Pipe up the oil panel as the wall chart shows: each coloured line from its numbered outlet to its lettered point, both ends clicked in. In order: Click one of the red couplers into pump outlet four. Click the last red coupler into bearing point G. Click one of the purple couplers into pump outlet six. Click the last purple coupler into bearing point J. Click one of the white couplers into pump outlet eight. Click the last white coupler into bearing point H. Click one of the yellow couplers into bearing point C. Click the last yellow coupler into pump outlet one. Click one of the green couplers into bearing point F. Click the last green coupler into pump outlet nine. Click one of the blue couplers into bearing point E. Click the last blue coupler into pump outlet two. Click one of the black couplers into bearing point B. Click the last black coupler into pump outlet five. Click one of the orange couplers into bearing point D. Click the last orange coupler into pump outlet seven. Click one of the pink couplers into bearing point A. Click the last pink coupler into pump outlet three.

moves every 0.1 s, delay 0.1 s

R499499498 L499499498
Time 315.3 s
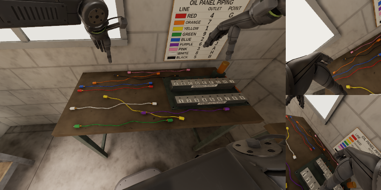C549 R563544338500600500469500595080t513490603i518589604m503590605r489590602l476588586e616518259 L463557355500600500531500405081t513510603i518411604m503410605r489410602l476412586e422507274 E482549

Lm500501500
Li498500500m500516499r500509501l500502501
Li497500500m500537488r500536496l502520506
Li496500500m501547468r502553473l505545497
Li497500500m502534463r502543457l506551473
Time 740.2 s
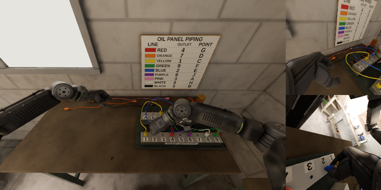C542 R515627317485596524414500449004t511527604i514550606m505538553r491536547l482535542e605581285 L455600343563575479479490403017t513481604i512440605m505463562r492466555l482467550e380573268 E500542

R501501499t504518494i503481492
R502502499t504519493i503479491
Rt504520493
R502503499
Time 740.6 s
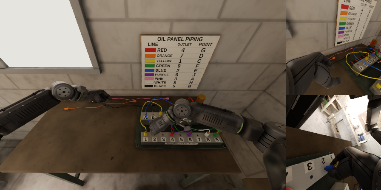C542 R515627318485596524414500448003t510528604i515550606m505538553r491536547l482535542e605581285 L455600343563575479479490403017t513481604i512440605m505463562r492466555l482467550e380573268 E500542

hold
hold
hold
hold
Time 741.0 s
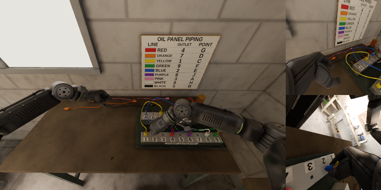C542 R515628318485596524414500448003t509528604i516550606m505538553r491536547l482535542e605581285 L455600344563575479479490403017t513481604i512440605m505463562r492466555l482467550e380573269 E500542

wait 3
R504503499t505520492i501478490
R505503499
R505504499
hold
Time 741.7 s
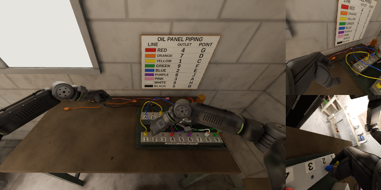C542 R516628317485596524414500448002t508529604i516550606m505538553r491536547l482535542e605581285 L456600344563575479479490403017t513481604i512440605m505463562r492466555l482467550e380573269 E500542

hold
hold
R502503501
hold
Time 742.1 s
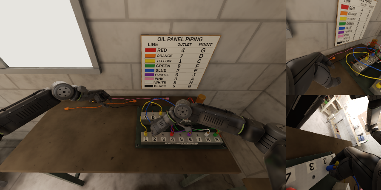C542 R516628317485596524414499448001t507530603i517550606m505538553r491536547l482535542e605582285 L455600344563575479479490403017t513481604i512440605m505463562r492466555l482467550e380573269 E500542

R502503501500500500500
hold
hold
hold
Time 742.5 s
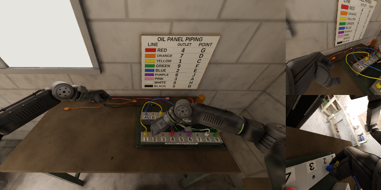C542 R516628318484596524414499448001t507530603i517550606m505538553r491536547l482535542e605582285 L455600344563575479479490403017t513481604i512440605m505463562r492466555l482467550e380573269 E500542

R503504501t508523491i502473487
R504506501t508524490i502472486
R504507501
R504507502
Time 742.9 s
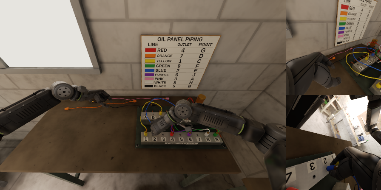C542 R516628318484596524414499448002t507529603i513550606m505538553r491536547l482535542e606582285 L455600344563575479479490403017t513481604i512440605m505463562r492466555l482467550e380573269 E500542

R503507502
hold
hold
R503509501t511534482i508463477
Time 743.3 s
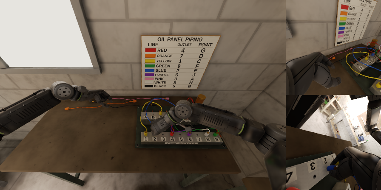C542 R516629318484596524414499448002t506529603i513550606m505538553r491536547l482535542e606582285 L456600344563575479479490403017t513481604i512440605m505463562r492466555l482467550e381573269 E500542

R503511501t511536480i508461475
R504514501t512536479i509461474
R505514503
R505514503
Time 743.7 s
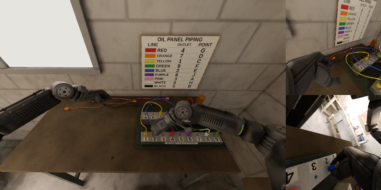C542 R517630318484596524414499448000t502533601i514551606m505538553r491536547l482535542e606583285 L455600344563575479479490403017t513481604i512440605m505463562r492466555l482467550e381573270 E500542

hold
R504511505t516531482
hold
hold
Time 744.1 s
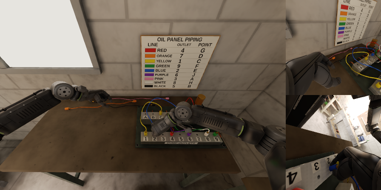C542 R517631318484596524415498448000t499535600i514550606m505538553r491536547l482535542e606583285 L456600344563575479479490403017t513481604i512440605m505463562r492466555l482467550e381573270 E500542

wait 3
R502504503
R501500501
R500497500
R500496499
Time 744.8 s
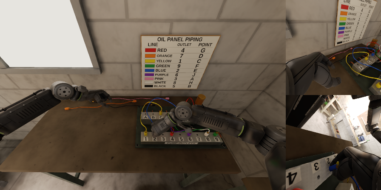C542 R517631317484596523414499448000t500535600i514550606m505538553r491536547l482535542e606583284 L455600344563575479479490403017t513481604i512440605m505463562r492466555l482467550e380573269 E500542

R500496499e501494502
hold
hold
R501497500
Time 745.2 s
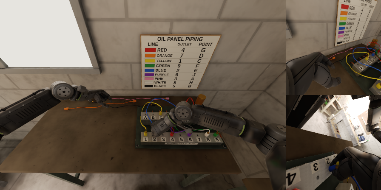C543 R517630316485596523414499448000t500534601i514549606m505538553r491536547l482535542e606581284 L455600343563575479479490403017t513481604i512440605m505463562r492466555l482467550e380572268 E500542

hold
hold
R501496500t516529485i506464478m500500501l500500501 L513502509501499499500
R501495500t514513496i502480491m500498503r500498502l501499503 L527504520503498497500e516509524
R503487498500502500500t513493503i499502499m500500505r500499505l501498506 L544507533504498495500e528515538
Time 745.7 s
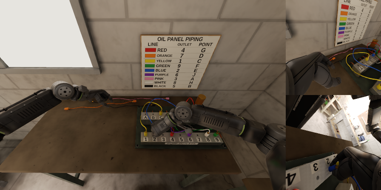C542 R517630316485596523414499448000t500533601i516548606m505537554r491535547l482535544e606581284 L459601346564574480480491403017t513481604i512440605m505463562r492466555l482467550e382574271 E500542

R505477497499505499500t512486503i498512500m500499507r500499505l500499503 L555509541504499494500e537517545
R509465497496510499500t509486502i496515500m500500506r500499504l500499504 L562510545504499495500e548521550
R512459498493516499500t502490501m500500502r500500502 L565511547504498496500e554519549
R516458503489523499500t500497500i498503500m500500502r500500502 L566513547503496498500e559515547
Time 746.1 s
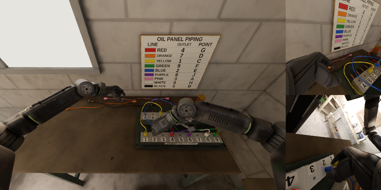C543 R519621316488597521410498457017t513519605i513560605m505536561r492534553l482533549e609577283 L477604361568571483480496402017t513481604i512440605m505463562r492466555l482467550e396580287 E500542

R519461506487528500500r500500502 L567515545503494499500e562510543
R521467511485531502500i500498500l500500501 L564526540503492501500
R523473513485532503500 L558538532503492502500
R524477516485532504500r500500501 L546549521502493502500
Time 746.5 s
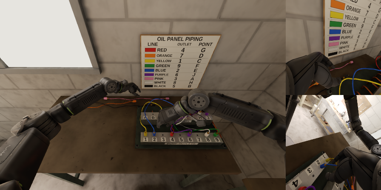C543 R525610318492599510401494486017t513519604i512560605m505536562r492534555l482533550e612572280 L496610374569571488486498401017t513481604i512440605m505463562r492466555l482467550e411582297 E500542

R526480518485532505500 L533552512502495501500
R528481520484532505500 L521547505
R531482522484532505500 L513538501502497500500
R534483524483532505500 L507528499
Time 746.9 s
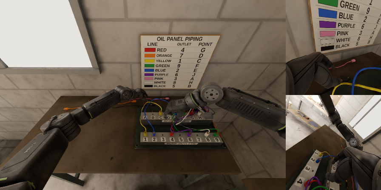C543 R535603325487599493405489529017t513519604i513560605m505536562r492534556l482533550e618567273 L507627379569572493491499400017t513481604i512440605m505463562r492466555l482467550e427591300 E500542

R537483525483531505500 L504520499
R540484526482530506500 L502512499
R542485527482530507500
R541488527482530508500
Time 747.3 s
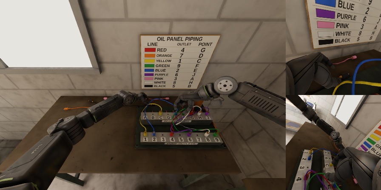C543 R548597333475595480422493562017t513519604i513560605m505536562r492534556l482533550e620565268 L509633379569572495492500400017t513481604i512440605m505463562r492466555l482467550e429593300 E500542

R540492525482530509500
R536497522484530511500e505497490
R532503518486529512500e505496490
R525510513489528512500e506500486
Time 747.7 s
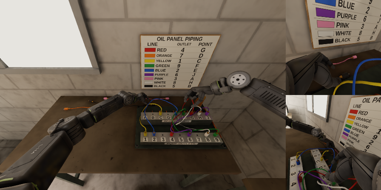C543 R560595341456586473448500586017t513519604i513560605m505536562r492534556l482533550e622564265 L509633379569572495492500400017t513481604i512440605m505463562r492466555l482467550e429593300 E500542

R517515508492524511500e505501488
R509513504495517507500e504503489
hold
hold
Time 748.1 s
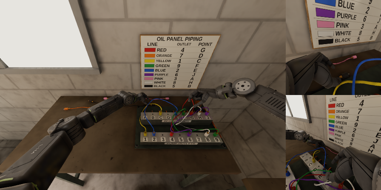C543 R564599344442578478469503595017t513519604i513560605m505536562r492534556l482533550e623564261 L508633379569572495492500400017t513481604i512440605m505463562r492466555l482467550e429593300 E500542

hold
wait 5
R498499499 L498499498
hold
hold
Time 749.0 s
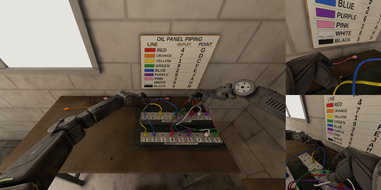C543 R564600344442579479469503595017t513519604i513560605m505536562r492534556l482533550e624564261 L508633379569572495492500400017t513481604i512440605m505463562r492466555l482467550e429593300 E500542

hold
L507505500500499500500t500497500i501503500
L514510501500498500500
L519514500t500493499i501507499m500500499r500500499l500500499
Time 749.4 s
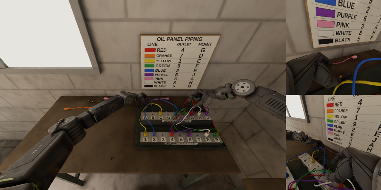C543 R564600344442579479469503595017t513519604i513560605m505536562r492534556l482533550e624564261 L510634379569572495493500400014t513479604i513442605m505463562r492466555l482467550e431594300 E500542

R499499499 L518514500t499500500i500501500m500500501r499500500l500500501
L513513499t500496499i500503499m500500499l501500500
L509511499t500501500i499499500m500500501r500500501l500500501
L504507501t501497500i500503500m500500499r501500500
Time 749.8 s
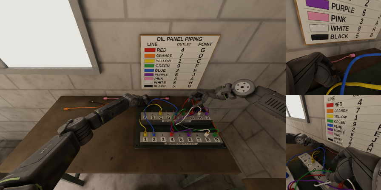C543 R564600344442579479469503595017t513519604i513560605m505536562r492534556l482533550e623564261 L515639379569572496494500400009t513476604i513445605m505463562r491466555l482467550e436595300 E500542

L502503505t501494499i501506499m500500498r500500498l500500498
L500501507t501490497i502510497m500500497
L500501507t499504501i499497501m500500501r500500501l501500500
L500503504t498507502i498493502l500500501
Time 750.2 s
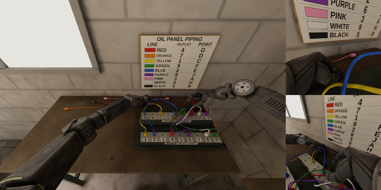C542 R564600344442579479469503595017t513519604i513560605m505536562r492534556l482533550e624564261 L516640382569572496494500400003t514472603i514450604m505464560r492466554l482467549e440595301 E500542

L499506501t498508502i498492502
L499505499t499503500i499498500l500500501
L499503498
L499503498i500501500
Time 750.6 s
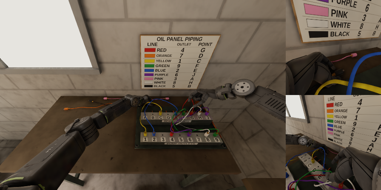C542 R564600344442579479469503595017t513519604i513560605m505536562r492534556l482533550e624564261 L516642383569572496494500400012t513478604i513443605m505463562r492466556l482467550e442595301 E500542

Lt499500500
hold
hold
Lt499495500i500506500
hold
